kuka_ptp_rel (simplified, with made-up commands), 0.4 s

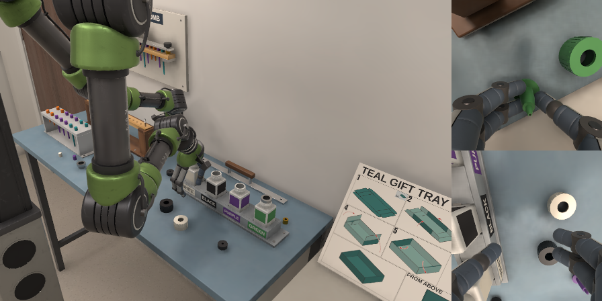R joints -32 -15 111 -21 -62 -144, 395 -62 109, -1 4 -100, -100 0 1, 56, tips 0 -37 146, 12 37 147, -12 36 147. L joints 1 27 44 -54 -54 -95, 651 320 35, 9 15 -99, 50 85 17, 8, tips 0 16 145, 12 -9 147, -12 -8 146. Torso joints 816. Base. Camera -260 -781 804, 65 57 -50, 67 -74 3

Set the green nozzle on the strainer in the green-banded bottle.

R: PTP_REL {A1 -4.19, A2 -4.51, A3 -4.78, A4 -7.22, A5 5.32, A6 10.77}
R: GRIP(57.0)
L: PTP_REL {A1 -8.96, A2 -6.47, A3 14.06, A4 3.04, A5 -6.96, A6 -4.92}
L: GRIP(0.0)
L: SET_thumb({thumb_x 0.0, thumb_y 1.1, thumb_z 0.9})
L: SET_index({index_x 0.0, index_y 1.2, index_z -0.3})
